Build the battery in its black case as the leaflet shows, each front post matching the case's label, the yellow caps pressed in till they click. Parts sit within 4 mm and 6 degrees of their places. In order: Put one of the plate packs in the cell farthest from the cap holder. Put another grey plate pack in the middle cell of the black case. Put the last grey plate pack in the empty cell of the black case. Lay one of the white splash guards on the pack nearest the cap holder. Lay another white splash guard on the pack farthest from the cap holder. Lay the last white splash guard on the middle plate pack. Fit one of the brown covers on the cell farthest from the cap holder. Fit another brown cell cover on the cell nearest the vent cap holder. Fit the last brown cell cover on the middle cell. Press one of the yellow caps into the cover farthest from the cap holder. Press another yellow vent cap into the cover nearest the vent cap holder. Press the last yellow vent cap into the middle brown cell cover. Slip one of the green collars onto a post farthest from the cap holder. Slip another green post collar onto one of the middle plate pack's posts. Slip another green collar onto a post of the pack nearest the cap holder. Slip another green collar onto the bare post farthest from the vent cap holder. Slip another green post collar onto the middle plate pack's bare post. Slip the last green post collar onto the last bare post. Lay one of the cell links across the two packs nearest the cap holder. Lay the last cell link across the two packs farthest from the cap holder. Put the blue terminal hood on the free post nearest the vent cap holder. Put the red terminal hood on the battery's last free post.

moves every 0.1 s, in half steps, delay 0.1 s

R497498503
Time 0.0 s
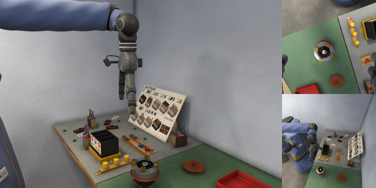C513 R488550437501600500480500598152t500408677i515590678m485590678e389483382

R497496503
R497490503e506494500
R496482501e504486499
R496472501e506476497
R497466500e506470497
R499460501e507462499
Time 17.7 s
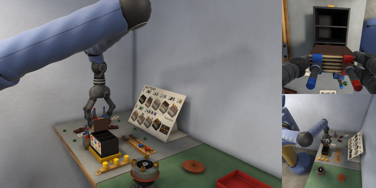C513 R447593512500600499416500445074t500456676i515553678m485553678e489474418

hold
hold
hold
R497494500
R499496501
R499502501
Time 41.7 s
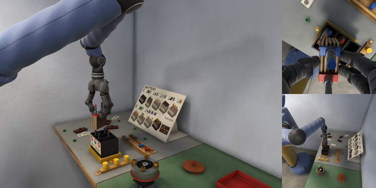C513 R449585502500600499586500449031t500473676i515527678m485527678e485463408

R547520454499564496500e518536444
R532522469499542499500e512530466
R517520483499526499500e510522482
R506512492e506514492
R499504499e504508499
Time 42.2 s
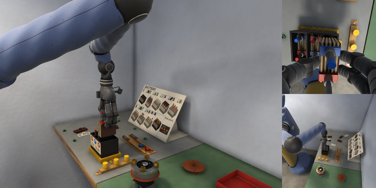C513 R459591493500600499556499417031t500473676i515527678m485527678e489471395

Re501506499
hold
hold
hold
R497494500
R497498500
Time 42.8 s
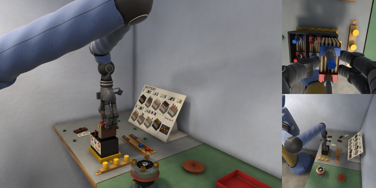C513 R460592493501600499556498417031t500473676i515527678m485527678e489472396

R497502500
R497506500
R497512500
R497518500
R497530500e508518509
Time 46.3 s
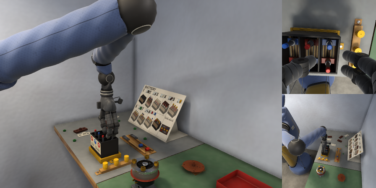C513 R460603493501600499556499417049t500464676i515535678m485535678e492477398

hold
R497496500
R497496500
hold
R497496500
hold
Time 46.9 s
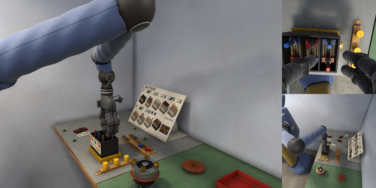C513 R460602493501600499556498417049t500464676i515535678m485535678e491476399

hold
R497496500
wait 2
Rt500497501i500503500m500503501
Rt500483505i500516504m500516505
Rt500468506i500530504m500533505
Rt500455501i500545500m500547500
Rt500463497i500541496
Rt500477495m500525495
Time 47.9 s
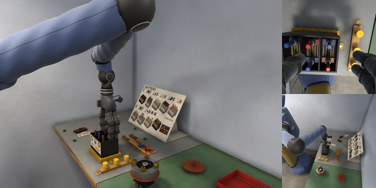C513 R460601493501600499556498417109t500433682i515564683m485566683e491476399

Rt500487496
hold
hold
R497494503t500508500i500492500m500492500
R497492503t500513500i500488500m500488500
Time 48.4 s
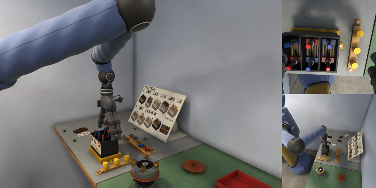C513 R460601493501600499556498417152t500407677i515590678m485590678e491476399

R497492503i500489499
R496492504t500509499i500490499m500490499
R496492507500502500500t500507499i500489499m500490499
R494492511t500507500i500488500m500489500
R493492518t500506500i500487500m500489500
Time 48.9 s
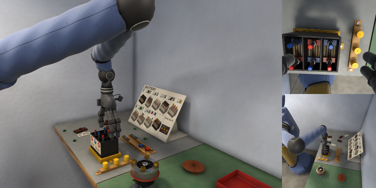C513 R460600494501600499556498417127t500423677i515573678m485573678e491475399

R491490525t500507500i500487500m500488500
R491490528t500507500i500487500m500489500
R491492531501502499500t500508500i500487500m500488500
R490494535t500509500i500487497m500488500
R488496539t500509500i500488492m500488497
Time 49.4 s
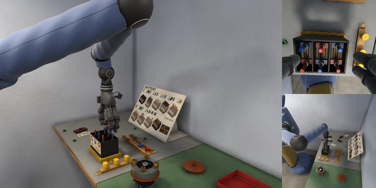C513 R458599501501600499555498416099t500434677i515554678m485556678e490473406

R488498545500502500500t500510500i500487486m500488491e495494544
R488500548t500510500i500493491m500488486e495494547
R487500549500502500500t500509500i500496493m500492488e495498547
R487500549t500511493i500497495e497502545
R488502548503502500500t500512488i500498495m500498495e495504544
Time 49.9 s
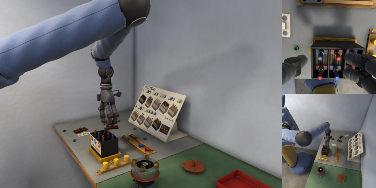C513 R456599512501600499554498416066t500448677i515537665m485537665e488471419

R488502548503502500500t500512485e495504544
R487504547t500510493i500498498m500497497
R487506549501502499500t500510501i500493498m500492497
R488508548t500498502i500501500m500500499
R488512545500502500500t500498495i500502501
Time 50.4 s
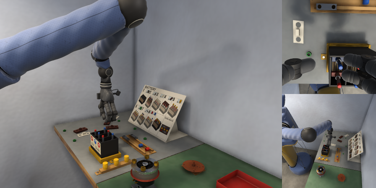C513 R453600525500600499552499415044t500466664i515533659m485532660e486471431

R487518541501502501500m500504501
R488522539
R490524538501502499500
R490524538
R490528535501502499500
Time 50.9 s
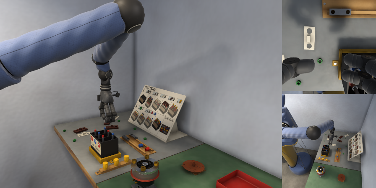C513 R451606536500600499551499414048t500464659i515534660m485534660e485475443

R491536531e498526535
R493540527e497526534
R493540524e498528533
R493538524501502501500e500530531
R491538523
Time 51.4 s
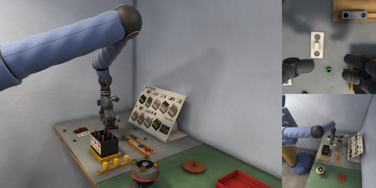C513 R449616545500600499550499413048t500464659i515534660m485534660e483481453

R491538520
R493538518501500499500
R496536516
R494536514
R494530511
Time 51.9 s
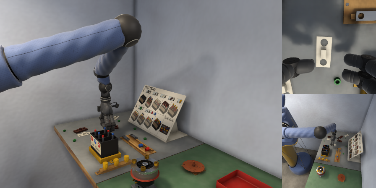C513 R448626550500600500549500413048t500464659i515534660m485534660e483488461

R496524510
R497516508
R497514506
R496512504
R496510504500502500500
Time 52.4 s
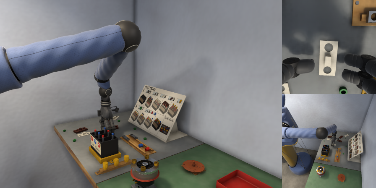C513 R448633553500600500549500413048t500464659i515534660m485534660e482492464

hold
hold
hold
R496510499
R496522499501498499500
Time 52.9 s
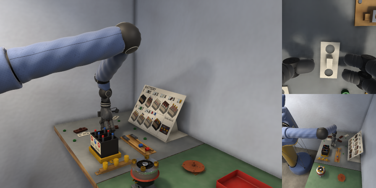C513 R447635553500600500548500412048t500464659i515534660m485534660e482494466

R496526499
R497518500
R497512497
R497510497
hold
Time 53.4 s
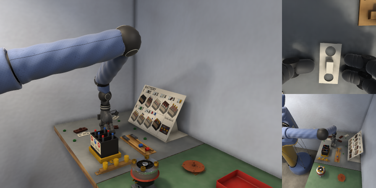C513 R447639553501600501549500413048t500464658i515534659m485534659e483496466

R497510500m500501501
hold
Rm500501502
Rt500504501i500496501m500496501
R497504497i500495501m500495501e500502500
R497498497
Rt500506501i500496501m500496501
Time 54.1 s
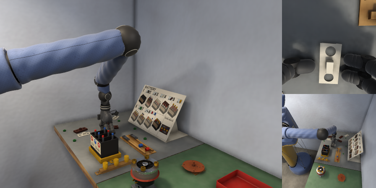C513 R447639553500600501549500413043t500466658i515532659m485532659e482496467

Rt500505500i500495500m500495500
R496498499m500495500
Rt500503500i500495500m500495500
Ri500495500m500495500
Rt500503500m500495500
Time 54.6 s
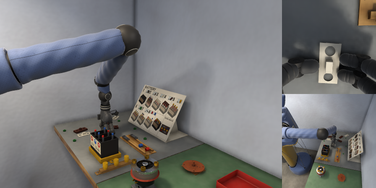C513 R447639553500600501549500413031t500472658i515526660m485525660e482496466

Rt500499500i500501500m500499500
Rt500501498i500499499m500499499
R497498500
R497494500t500503498i500497499m500497499
R497486500t500503499
R497480500
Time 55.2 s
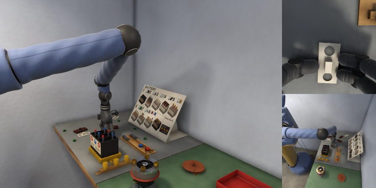C513 R447639553500600500549500413029t500472658i515524660m485524660e482495466

R497474500
R497472500
R497480500
hold
hold
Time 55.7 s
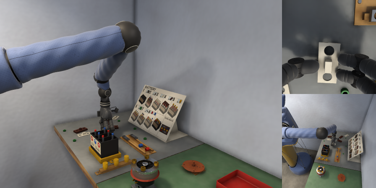C513 R447633553500600501549500413029t500472658i515524660m485524660e482492465

R500498500
hold
R497496500
R496490496
R499480490
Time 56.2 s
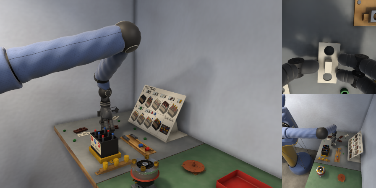C513 R447633553500600501549500413029t500472658i515524660m485524660e482492465

R503462477
R506440463499498501500
R509420446e509450438
R511408434500498500500e509444424
R512408424500496500500e512446410
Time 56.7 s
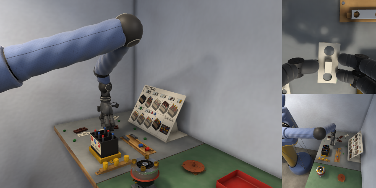C513 R449622545500600500550500413029t500472658i515524660m485524660e484485455

R514420414
R518438404497496500500
R520456394497496500500
R521472387497494500500e520496383
R521488381e519506379
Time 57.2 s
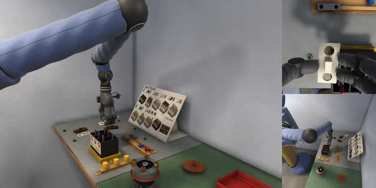C513 R454604522501600501553501415029t500472658i515524660m485524660e488474428

R520500389499496501500e516516387
R518508401499496501500
R512510427497496500500
R506512452
R502506479
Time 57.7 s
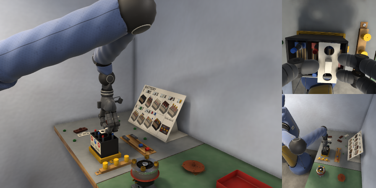C513 R459604496500600501556501417029t500472658i515524660m485524660e492478400

R499500493
hold
hold
hold
R496502499
R496504499500498500500
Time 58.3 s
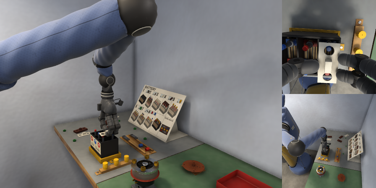C513 R460605493500600500556500417029t500472658i515524660m485524660e492479398

R496508499
R497512500e510528496
R496518499e516544493
R496524499e514542497
R497522500
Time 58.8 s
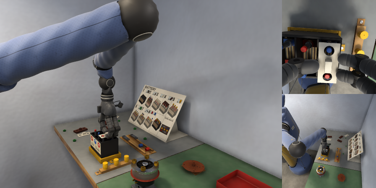C513 R460609493500600500557500418029t500472658i515524660m485524660e494483398

R497514500
hold
R496500499
hold
hold
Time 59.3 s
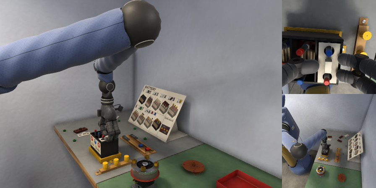C513 R460613492500600500557500418029t500472658i515524660m485524660e495486398

hold
Rt500502499m500498499
Rt500501500i500499500m500499500
Rt500499500i500501500m500501500
Rt500498500i500503500m500502500
Rt500496500i500504500m500504500
Rt500492500i500508500m500509500
Ri500508500m500509500
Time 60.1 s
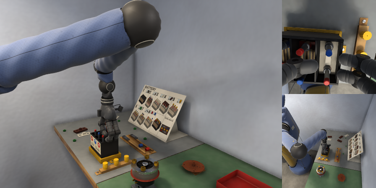C513 R460613492500600500557500418035t500469658i515527660m485526660e495487399

Rt500496500
Ri500504500
hold
R497496500
R497488503500502500500
R497478508500504500500
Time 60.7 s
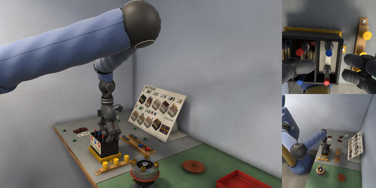C513 R460613492500600500557500418048t500464658i515534660m485534660e495487399

R495464524500512500500
R495452547500522500500
R493452579500536497500e489470566
R490464605499548499500e487474596
R490482622500556500500e486486612
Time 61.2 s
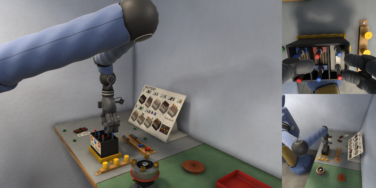C513 R459604502500600500543500410048t500464658i515535660m485534660e493481406

R491498626501558499500e487500613
R493510624501558499500e484512616
R491518623501558499500
R490526622501558499500
R490530624501558499500
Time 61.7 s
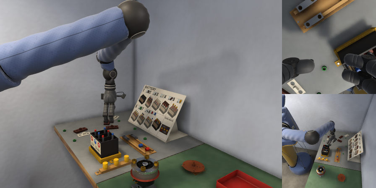C513 R458604534500600499493499400048t500464658i515535660m485534660e488480437

R491534623503558497500
R491532623503558497500e469542609
R491532620503558497500e465544604
R491532623503558497500e459550607
R493534622503558497500e453556607
